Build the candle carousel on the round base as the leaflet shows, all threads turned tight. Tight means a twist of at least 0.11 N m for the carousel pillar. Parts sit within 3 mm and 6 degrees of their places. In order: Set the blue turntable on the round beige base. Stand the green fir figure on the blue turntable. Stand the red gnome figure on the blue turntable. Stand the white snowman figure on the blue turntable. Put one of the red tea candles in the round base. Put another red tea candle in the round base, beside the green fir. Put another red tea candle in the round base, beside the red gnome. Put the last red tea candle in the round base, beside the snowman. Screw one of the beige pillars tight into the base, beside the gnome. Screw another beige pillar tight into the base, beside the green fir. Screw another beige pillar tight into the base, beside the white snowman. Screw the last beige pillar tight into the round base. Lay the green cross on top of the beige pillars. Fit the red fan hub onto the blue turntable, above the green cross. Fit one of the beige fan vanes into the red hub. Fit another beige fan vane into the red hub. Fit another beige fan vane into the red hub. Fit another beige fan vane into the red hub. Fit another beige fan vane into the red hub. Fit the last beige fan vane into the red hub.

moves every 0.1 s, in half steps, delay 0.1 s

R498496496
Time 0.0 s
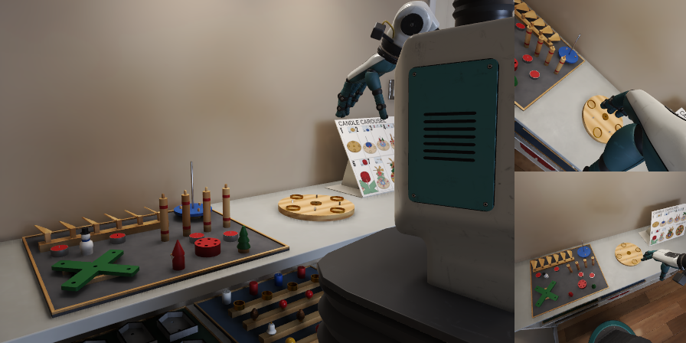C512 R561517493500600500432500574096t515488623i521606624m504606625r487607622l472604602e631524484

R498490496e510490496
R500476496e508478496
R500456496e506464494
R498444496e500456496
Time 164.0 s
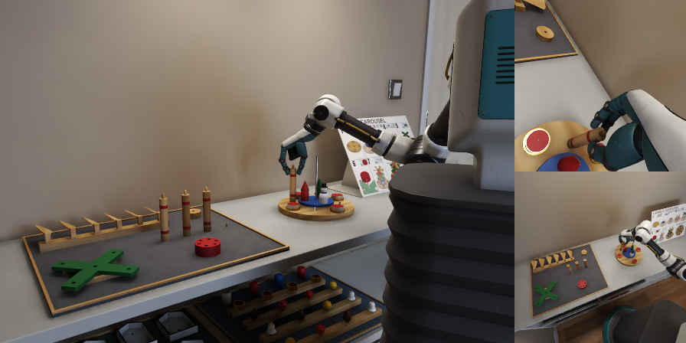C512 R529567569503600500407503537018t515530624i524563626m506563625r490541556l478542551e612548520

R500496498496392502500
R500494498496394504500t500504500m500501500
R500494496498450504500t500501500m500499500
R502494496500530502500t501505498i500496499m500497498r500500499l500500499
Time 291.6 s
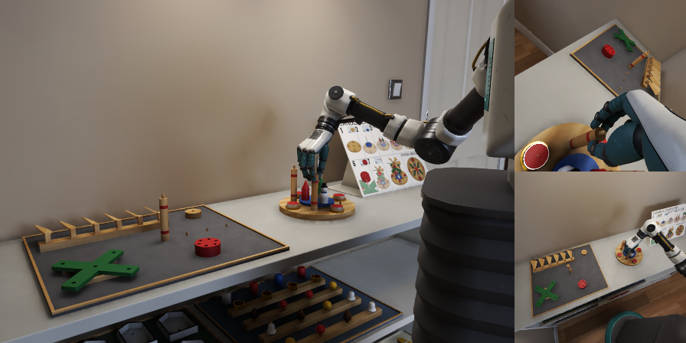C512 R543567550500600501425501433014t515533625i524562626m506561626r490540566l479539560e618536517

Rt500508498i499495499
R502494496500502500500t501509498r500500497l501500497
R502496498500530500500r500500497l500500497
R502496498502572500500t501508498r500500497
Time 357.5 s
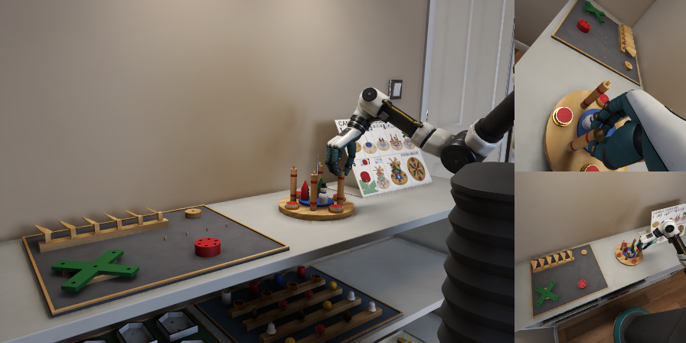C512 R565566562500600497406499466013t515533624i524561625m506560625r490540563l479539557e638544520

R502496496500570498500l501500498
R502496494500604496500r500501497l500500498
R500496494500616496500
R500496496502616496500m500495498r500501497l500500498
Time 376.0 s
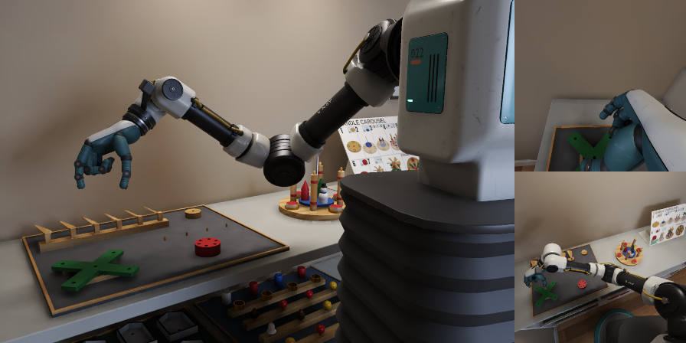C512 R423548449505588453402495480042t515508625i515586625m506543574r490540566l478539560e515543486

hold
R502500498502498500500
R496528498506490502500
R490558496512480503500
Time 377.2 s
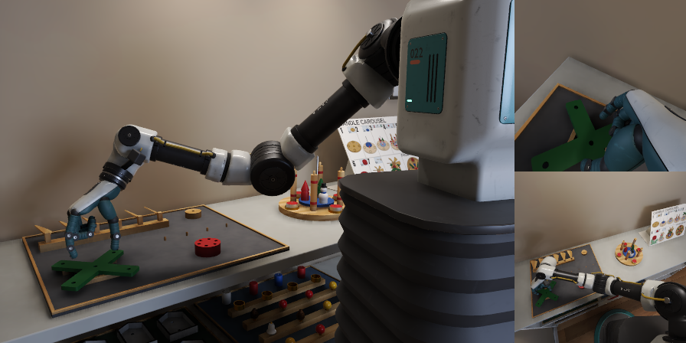C512 R416584449514596478417500445042t515508625i515586625m506543574r490540566l478539560e508545469

hold
hold
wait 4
R504494500
hold
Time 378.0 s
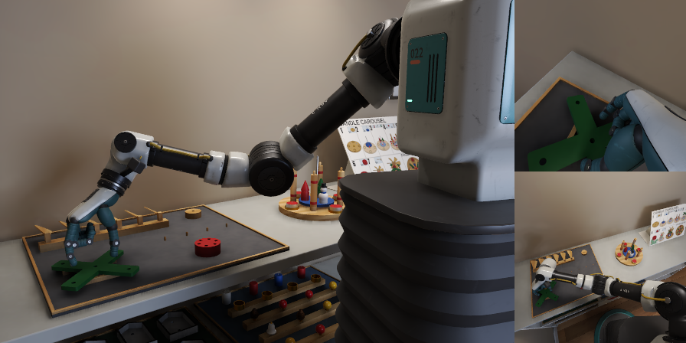C512 R416586449514597481418500443042t515508625i515586625m506543574r490540566l478539560e507544468

hold
hold
R502516498
R500532498498500500500i500499500
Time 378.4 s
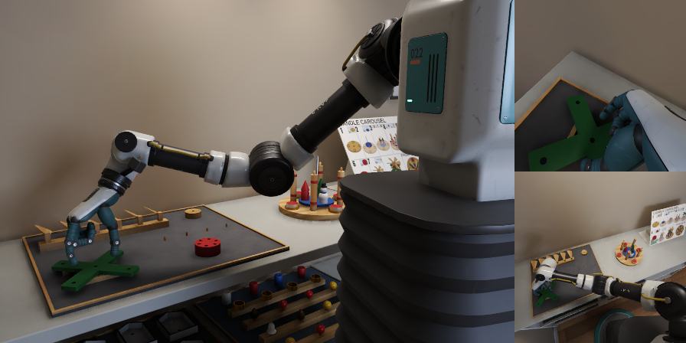C512 R416586449514597481418500443042t515508625i515586625m506543574r490540566l478539560e507545468

R502532498t500504500i500494500m500500499r500500499l501500499
R502514498t500502500i500497500m500501500r499500500l501500500
Rt500505500i500495500m500500499r500500499l500500499
Rt500500499i500501500m500500501r500500501l500500501
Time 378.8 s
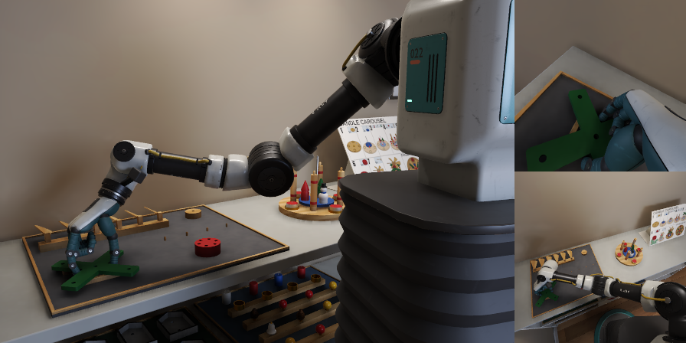C512 R416592449514597480418500443038t515510625i515582625m506544574r490540566l479539559e507545467

Rt500503500i500495500
Rt500504500i500495500
hold
Rt500502500i500498500m500500499r500500499l500500499
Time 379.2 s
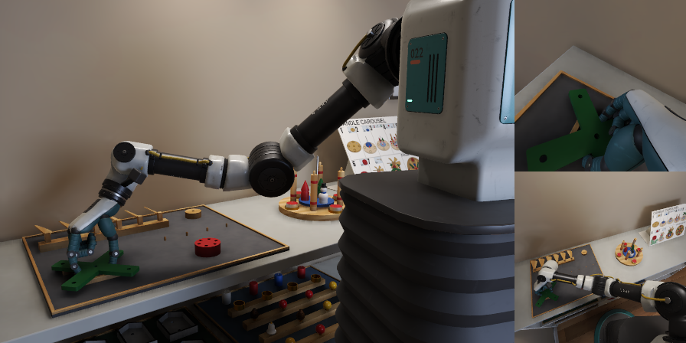C512 R416592449514597480418500443033t515513624i515579625m506544574r490540566l479539559e507545467

Rt500507499i500493499m500500498r500500498l500500498
Rt501513498i501487498m500500497r500500497l501500497
Rt501514498i502486498m500500497r500500497
Rt501515498i502485498m500500497r500500497l501501497
Rm500500497r500500497
Ri501485498m500500497r500500497l500500498
Rm500500497r500500497l500500498
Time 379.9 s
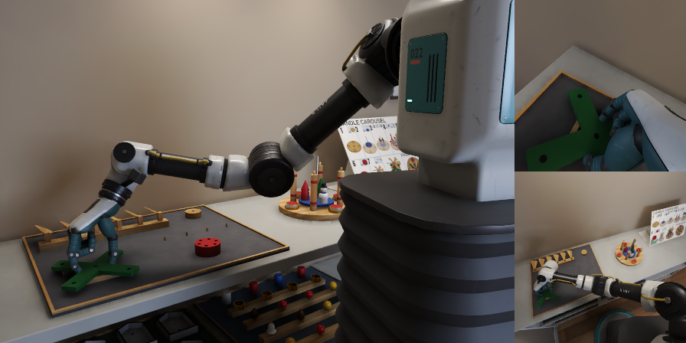C512 R416592449514597480418500443031t515514624i516578625m506544570r490540562l479540556e507545467

hold
R504482506t501515498m500500497r500501497l500501498
R511456515502496500500
R520432537502492500500m500500497l500501498
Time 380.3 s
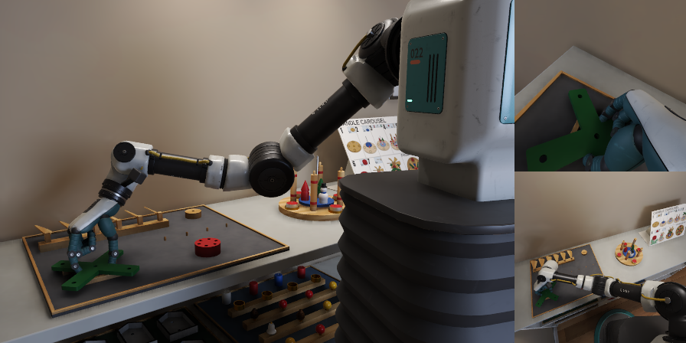C512 R416591449514597480418500443031t515514624i515577625m506544567r490540559l479540553e507545467

R531422563500484500500m500501498r500501498
R540420582500480500500
R544422590500478500500
R546422590500478500500m500501499r499502499l500501499
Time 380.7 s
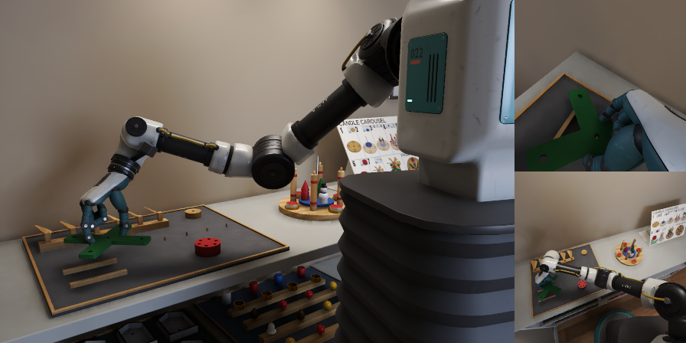C512 R421578460515597482423500436032t515514624i515577625m506545564r490541556l478541552e509542479

R546422590500478498500
R546422590500478498500
R544424588498478500500
R544422590498478500500
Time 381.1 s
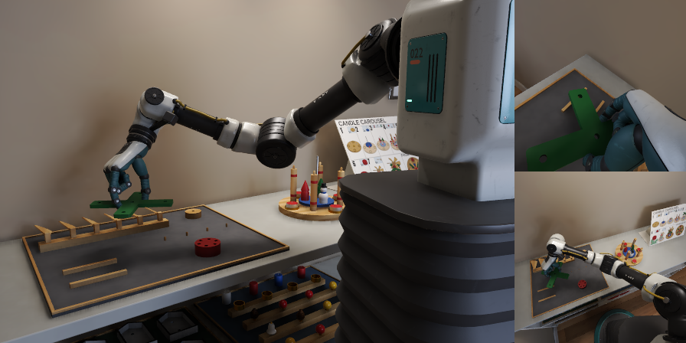C512 R430563478518597485434501425032t515514624i515577625m506546563r490543556l478542551e513533496

R544424590500478498500
R542428582500480498500
R537440568500482500500
R526458545500488500500
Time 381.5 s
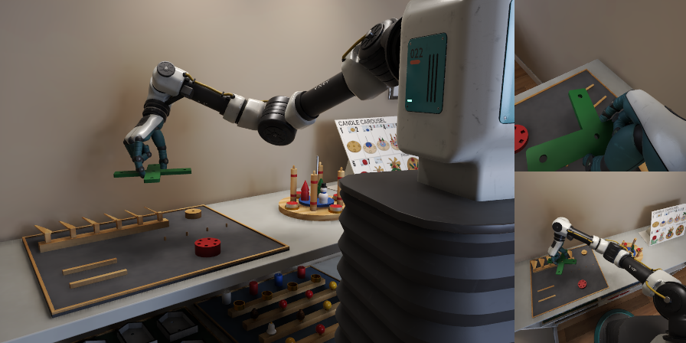C512 R438549496520597487445500416032t515514624i515577625m506546563r490543556l478542551e515521508

R515478521
hold
R502496498
hold
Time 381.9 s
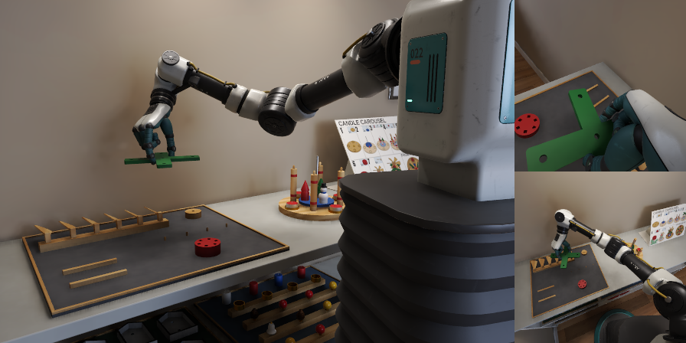C512 R441544502521597488450500413032t515514624i515577625m506546563r490543556l478542551e515517510

B500500499
B496499492
B489498480
B481496465
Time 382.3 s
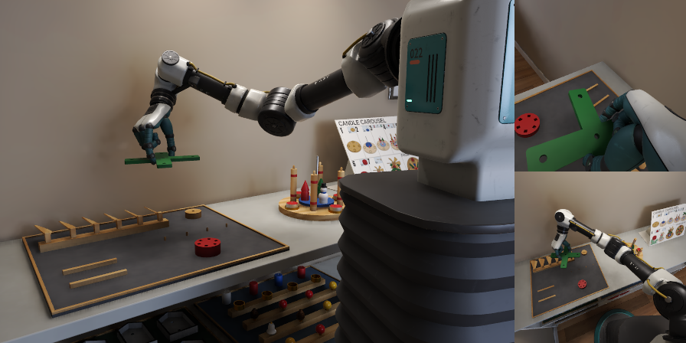C512 R441545503521597488449500414032t515514624i515577625m506546563r490543556l478542551e516517511

B473495452
B467495441
B463494433
B461494427
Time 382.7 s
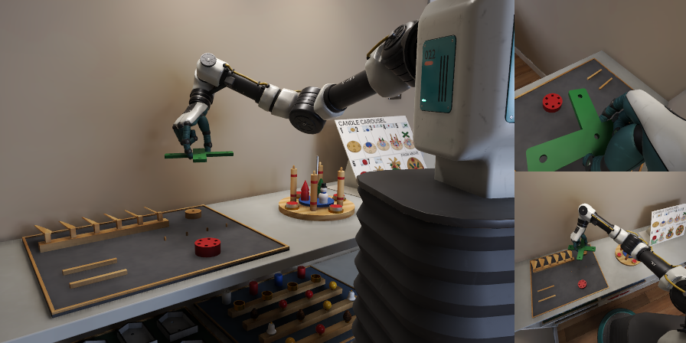C512 R461545521520597486440500420032t515514624i515577625m506546563r490543556l478542551e541516523

B459494425
B461494427
B463494431
B467495439
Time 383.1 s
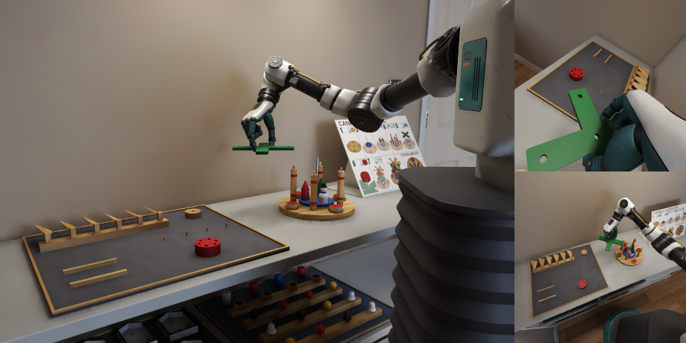C512 R510544553515597481423500437032t515514624i515577625m506546563r490543556l478542551e582517534

B473496451
B481497464
B488498478
hold
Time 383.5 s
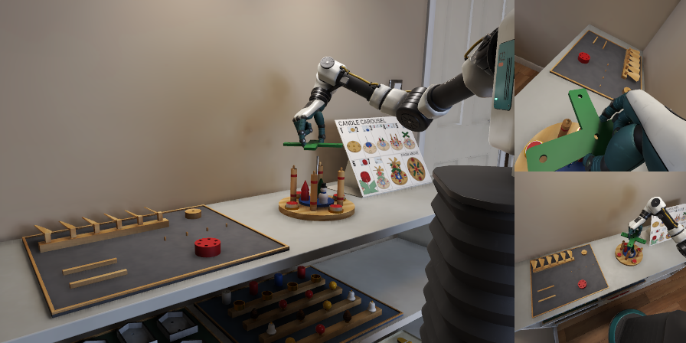C512 R545544566512597479414500449032t515514624i515577625m506546563r490543556l478542551e612517537

hold
hold
hold
hold
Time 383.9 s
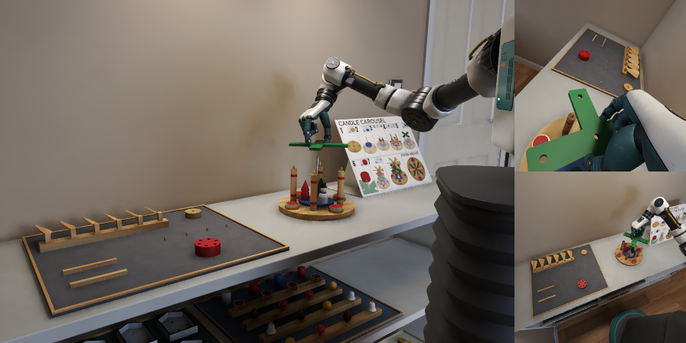C512 R547545567512597479413500451032t515514624i515577625m506546563r490543556l478542551e615517537

hold
hold
hold
hold
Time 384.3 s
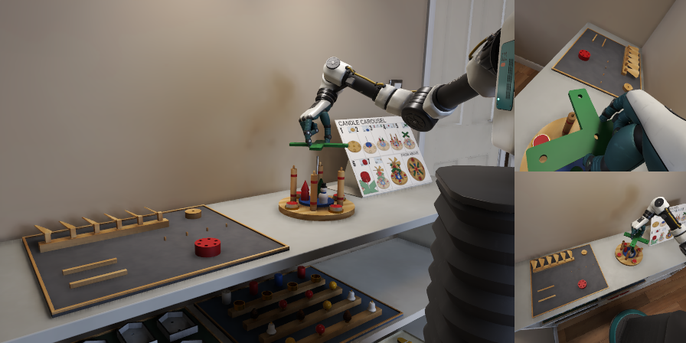C512 R547544567512597479413500451032t515514624i515577625m506546563r490543556l478542551e615517537

R500510498500500502500
R500524498
R500530498500500502500
R500524498502500502500
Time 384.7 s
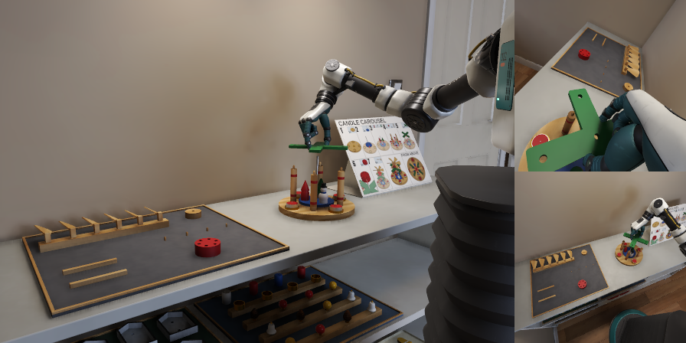C512 R547547567511597479413500450032t515514624i515577625m506546563r490543556l478542551e615517537

R500514496502500502500
hold
hold
hold
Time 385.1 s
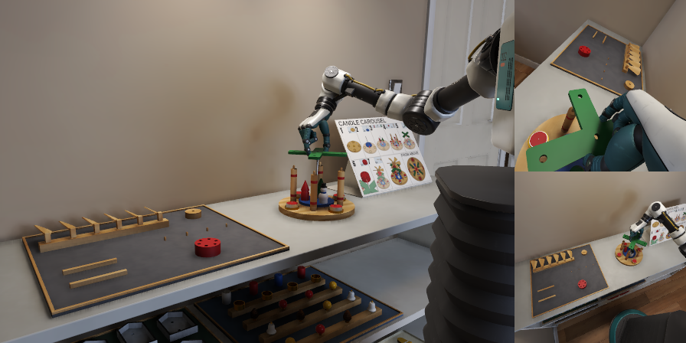C512 R546551567510597480413499451032t515514624i515577625m506546563r490543556l478542551e616519536

hold
R504496496498500500500
R504498494
R502500494
R502502496
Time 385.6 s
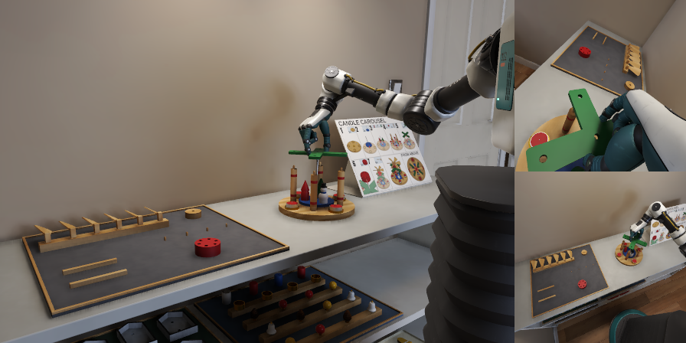C512 R547551567510597479413498451032t515514624i515577625m506546563r490543556l478542551e616519536

hold
R502502498
R502502496
R502502496
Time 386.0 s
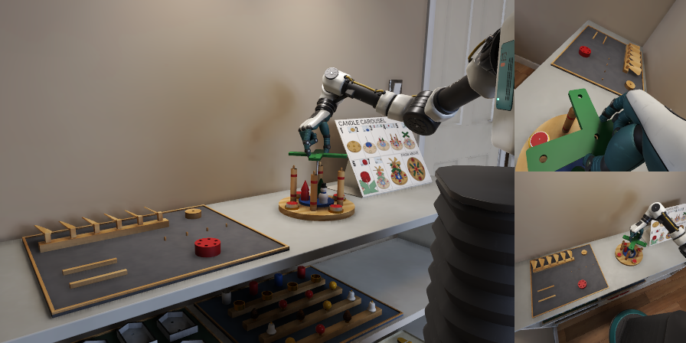C512 R547552567510597479413498450032t515514624i515577625m506546563r490543556l478542551e616519536

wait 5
R502496496
hold
hold
hold
R502510496
R502524498
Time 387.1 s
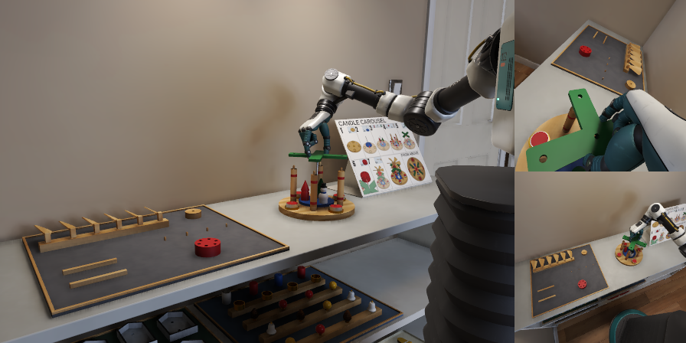C512 R547553567510597479413498450032t515514624i515577625m506546563r490543556l478542551e616520536

R502532498
R500526498500502500500
R502516498
R502508496
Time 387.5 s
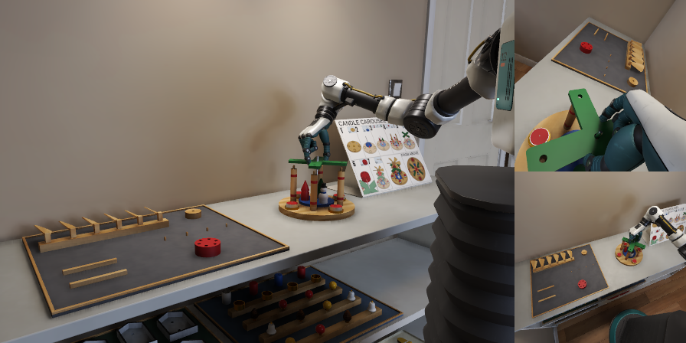C512 R547559567510597478413498451032t515514624i515577625m506546563r490543556l478542551e616522535

R502502496
R502502496
R502502498
R502502498
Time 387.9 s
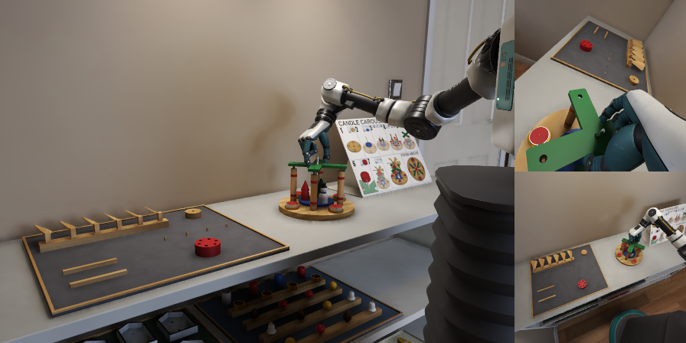C512 R547561567510597478413499451032t515514624i515577625m506546563r490543556l478542551e616522534

hold
hold
hold
R502504496
R502510496t500511499i501489499
